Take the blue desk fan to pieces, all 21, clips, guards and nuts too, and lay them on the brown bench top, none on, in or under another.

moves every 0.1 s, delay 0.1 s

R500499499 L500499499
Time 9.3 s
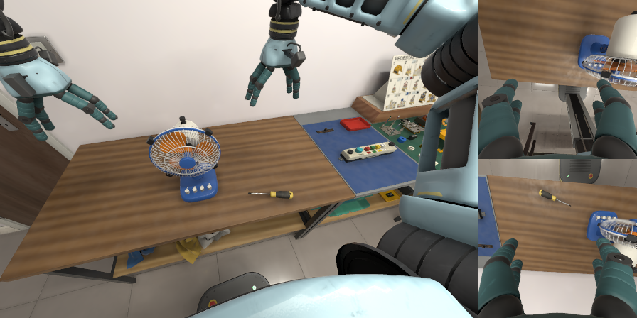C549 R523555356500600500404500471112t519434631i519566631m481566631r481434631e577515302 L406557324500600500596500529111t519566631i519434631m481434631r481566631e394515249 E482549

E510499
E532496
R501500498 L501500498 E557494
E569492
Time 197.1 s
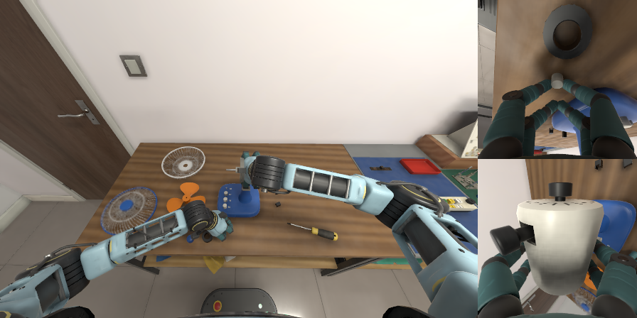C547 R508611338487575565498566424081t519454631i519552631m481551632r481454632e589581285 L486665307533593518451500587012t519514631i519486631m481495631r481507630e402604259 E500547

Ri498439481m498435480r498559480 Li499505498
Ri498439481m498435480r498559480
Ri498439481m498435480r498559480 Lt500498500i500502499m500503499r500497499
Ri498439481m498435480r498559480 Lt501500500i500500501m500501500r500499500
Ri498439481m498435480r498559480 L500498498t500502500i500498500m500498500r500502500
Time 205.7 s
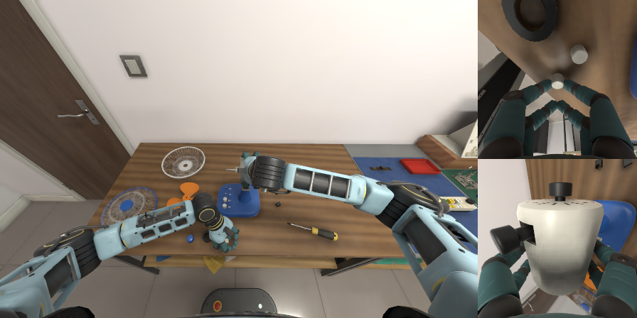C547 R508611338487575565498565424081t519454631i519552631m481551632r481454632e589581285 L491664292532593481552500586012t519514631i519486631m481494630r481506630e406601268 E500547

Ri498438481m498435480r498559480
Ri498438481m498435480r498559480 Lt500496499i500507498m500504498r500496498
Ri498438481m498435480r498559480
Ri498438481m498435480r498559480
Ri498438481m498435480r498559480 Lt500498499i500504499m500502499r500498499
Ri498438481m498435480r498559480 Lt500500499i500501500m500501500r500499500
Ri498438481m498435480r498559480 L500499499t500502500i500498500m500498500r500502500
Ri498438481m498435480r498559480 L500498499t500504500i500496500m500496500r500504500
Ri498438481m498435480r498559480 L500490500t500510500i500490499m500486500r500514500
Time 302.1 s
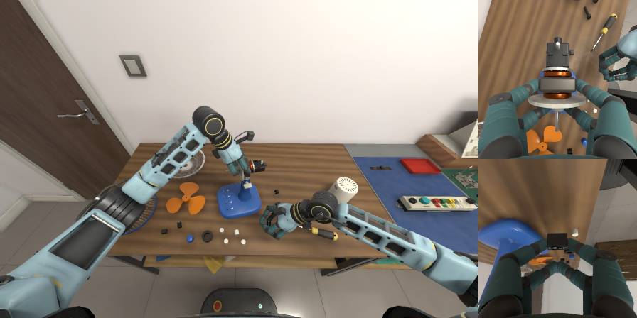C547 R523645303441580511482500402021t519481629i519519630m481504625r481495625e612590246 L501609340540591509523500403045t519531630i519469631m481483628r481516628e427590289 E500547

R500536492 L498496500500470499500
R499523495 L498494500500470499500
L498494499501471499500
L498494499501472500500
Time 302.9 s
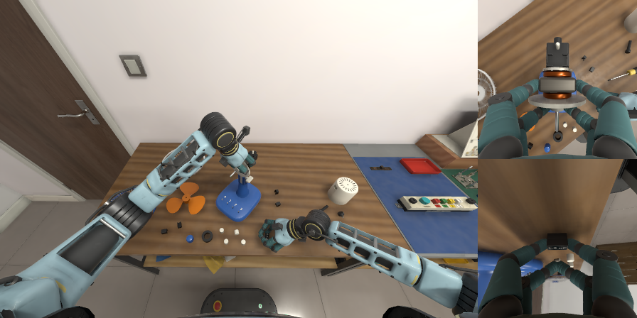C547 R523663297441580511481500402021t519481629i519519630m481504625r481495625e610595243 L500608342524591532580500440045t519531630i519469631m481483628r481516628e430593287 E500547

L499499498500489499500
L499501498
L499502498
L499502498501500500500
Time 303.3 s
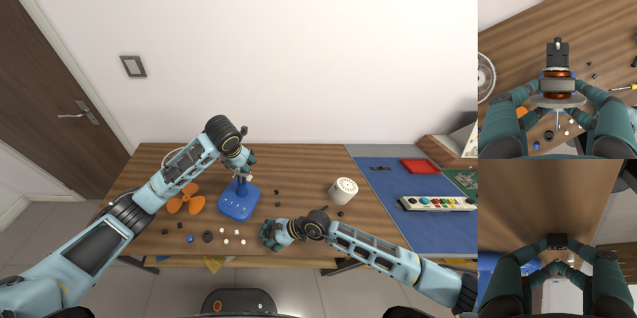C547 R523663298441580511481500402021t519481629i519519630m481504625r481495625e610595243 L500609342519591536588500453045t519531630i519469631m481483628r481516628e432594287 E500547

hold
hold
hold
hold
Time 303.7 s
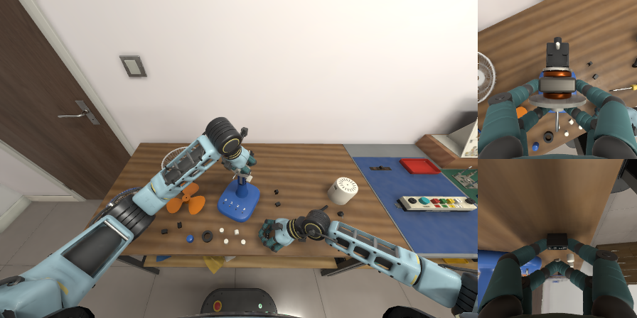C547 R523663298441580511481500402021t519481629i519519630m481504625r481495625e610595243 L500610342519591536588500453045t519531630i519469631m481483628r481516628e432595286 E500547

R499499499t500528486i500457470m500472478r500528478
Rt500510496i500483493m500489494r500511494
R500498499t500499500i500501500m500501500r500499500
R500495499t500497500i500503500m500503500r500497500
R499483499500501500500t500496500i500505500m500504500r500496500
R498471503499505503500t500491501i500509500m500515503r500485503
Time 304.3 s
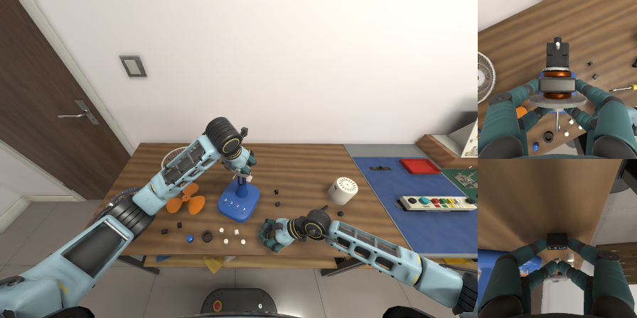C547 R523663298441580511481500402027t519479630i519522630m481507626r481493626e610594243 L500610342519591536588500453045t519531630i519469631m481483628r481516628e431595286 E500547

R498465514493518512500t500491501m500517504r500483504
R499466528486531522500t500496501i500504500m500516504r500484504
R499470538478541532500i500501501m500511503r500489503
R500472545474545539500
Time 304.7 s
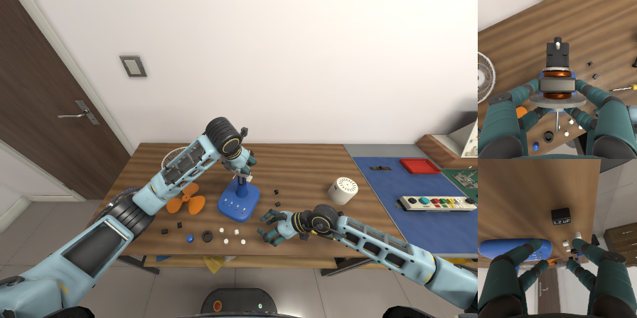C547 R523651304433572518461486409042t519470631i519529630m481524630r481476630e612592242 L500610342519591536588500453045t519531630i519469631m481483628r481516628e431595287 E500547

R500473547470543543500
R500474548468540546500m500502500r500498500
R500474548465535549500
R500474548464530552500m500501500e462540493
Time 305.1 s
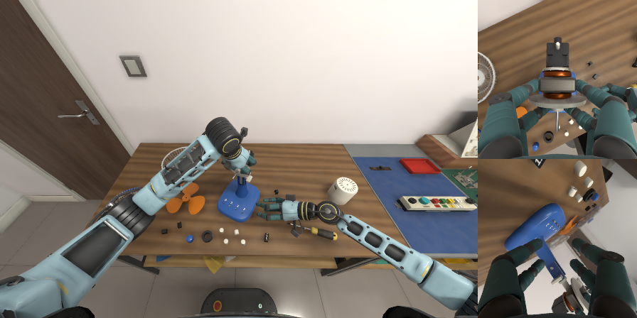C547 R523642320417543535445435447042t519471631i519529631m481528631r481472631e610595239 L500610342519591536588500453045t519531630i519469631m481483628r481516628e431595286 E500547

R499474548463524554500e455541499
R499476545465519553500
R498482531476512539500
R498490516
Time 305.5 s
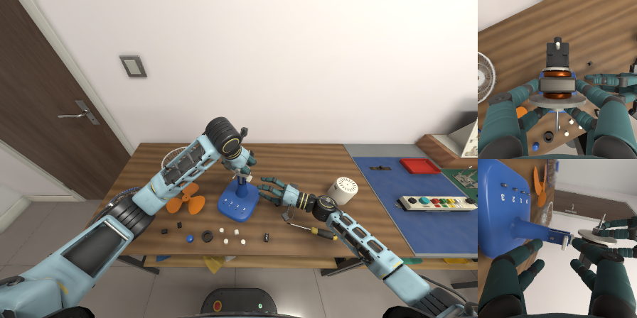C547 R523633336413507549488401493042t519471631i519529631m481529631r481471631e597608239 L500610342519591536588500453045t519531630i519469631m481483628r481516628e431594286 E500547

Li499537485m499519492r499483493
R499498500499501502500
hold
hold
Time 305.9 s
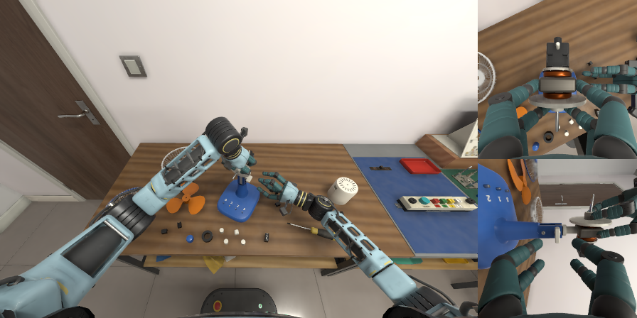C547 R523631339414500552500400500042t519471631i519529631m481529631r481471631e592611240 L500610342519591536588500453045t519531630i519469631m481484628r481516628e431594286 E500547

hold
Li499537485m499518492r499483493
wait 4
R498499499
hold
Li499536485m499518492r499484493
R498499498
Li499536485m499518492r499484493
Li499537485m499518492r499483493
hold
R494500501t500504500i500495500m500495500r500505500 Li499537485m499518492r499483493
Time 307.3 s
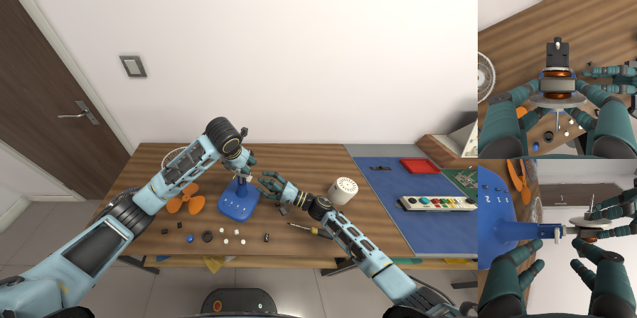C547 R523631338414500552500400500042t519471631i519529631m481529631r481471631e592611239 L500610342519591536588500453045t519531630i519469631m481484628r481517628e432594286 E500547

R485500505 Li499537485m499518492r499483493
R478499509t500504500i500494500m500495500 Li499537485m499518492r499483493
R476498510501501499500t500504500i500495500m500495500r500505500 Li499536485m499518492r499484493
R479499509t500504500 Li499536485m499518492r499484493
